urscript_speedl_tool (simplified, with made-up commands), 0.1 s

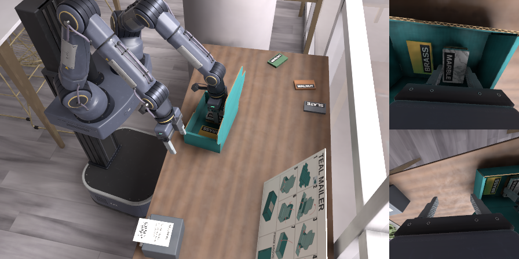R -107 970 706, 24 97 -9, 37 -1 93, 80. L 51 1076 914, 8 100 -3, 36 0 93, 54. Base. Camera 1112, -4 79 61, 100 5 0

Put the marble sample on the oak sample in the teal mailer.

right: speedl(in_tool([0.000, 0.000, 0.000, 0.00, 0.00, 0.00]), a=5)
right: rq_move(70)
left: speedl(in_tool([-0.001, 0.006, 0.009, 0.00, 0.00, 0.00]), a=5)
left: rq_move(99)
set_base([0.000, 0.000, 0.00])
